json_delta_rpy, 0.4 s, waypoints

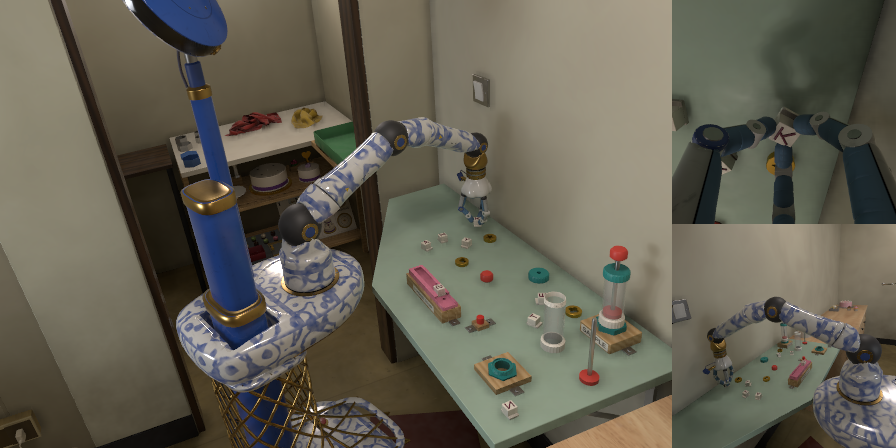R 670 -57 43, 1 0 -100, 70 -71 1, 20, tips 0 -17 145, 17 9 146, -16 9 146. Camera -607 -1179 980, 48 74 -47, 79 -60 -13

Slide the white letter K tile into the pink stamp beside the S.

{"arm": {"position": {"x": -48.5, "y": -33.4, "z": 52.0}, "rotation": {"roll": 0.0, "pitch": -0.3, "yaw": 14.6}, "grip": 0.04, "thumb": {"thumb_x": 0.0, "thumb_y": 8.0, "thumb_z": -3.0}, "index": {"index_x": -13.4, "index_y": -5.9, "index_z": -6.5}, "middle": {"middle_x": 12.5, "middle_y": -6.3, "middle_z": -6.5}}}
